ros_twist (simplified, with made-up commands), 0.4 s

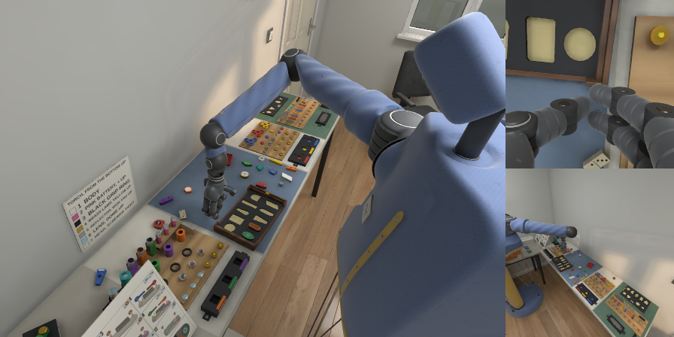R 586 -396 910, 1 0 -100, 33 94 1, 0, tips 0 -10 176, 15 9 178, -15 9 178. Base. Camera 383 504 1901, 6 -77 -63, -99 -14 7

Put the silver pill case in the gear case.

twist: {linear: {x: 0.064, y: 0.028, z: 0.008}, angular: {x: -0.01, y: 0.01, z: 1.38}}
gripper: {position: 0.010}
thumb: {thumb_x: 0.000, thumb_y: -0.032, thumb_z: 0.000}
index: {index_x: 0.000, index_y: 0.032, index_z: 0.000}
middle: {middle_x: 0.000, middle_y: 0.029, middle_z: 0.000}
cmd_vel: {linear: {x: 0.000, y: 0.000}, angular: {z: 0.000}}
